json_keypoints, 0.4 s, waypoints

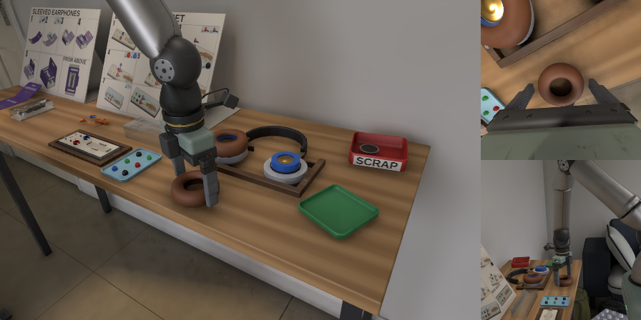R 388 -258 23, 0 0 -100, -37 -93 0, 110. Camera 29 -608 374, 70 48 -53, 53 -84 -6
{"arm": {"points": [388.0, -258.0, 143.5, 411.9, -197.2, 23.7, 364.2, -318.1, 23.3]}}

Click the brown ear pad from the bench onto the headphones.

{"arm": {"points": [387.8, -257.9, 138.5, 411.9, -197.2, 18.7, 364.1, -318.1, 18.3]}}
